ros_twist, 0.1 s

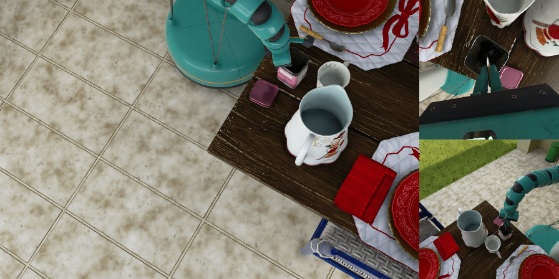R 331 489 122, -13 18 -97, 81 58 0, 7. Camera 933 729 1488, -19 -22 -96, -51 85 -9

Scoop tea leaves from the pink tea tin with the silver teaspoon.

twist: {linear: {x: 0.029, y: -0.043, z: 0.028}, angular: {x: 0.47, y: 0.33, z: 0.01}}
gripper: {position: 0.000}
